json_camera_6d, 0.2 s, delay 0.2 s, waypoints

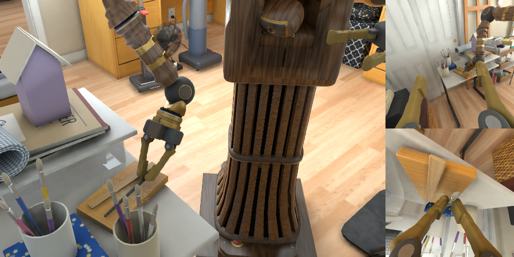R -108 106 877, -37 93 -3, 84 32 -45, 8. L 318 -161 754, -94 24 -23, -33 -61 72, 100. Camera 1348, 0 -81 -58
{"right": {"position": [-0.108, 0.106, 0.877], "rotation": [0.404, 0.191, 0.895, 0.837, 0.318, -0.446], "gripper": 0.008}, "left": {"position": [0.318, -0.161, 0.754], "rotation": [-0.034, -0.753, -0.657, -0.334, -0.611, 0.718], "gripper": 0.100}}

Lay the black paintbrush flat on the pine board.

{"right": {"position": [-0.109, 0.116, 0.882], "rotation": [0.408, 0.199, 0.891, 0.835, 0.314, -0.452], "gripper": 0.000}, "left": {"position": [0.319, -0.160, 0.754], "rotation": [-0.034, -0.754, -0.656, -0.334, -0.610, 0.718], "gripper": 0.100}}
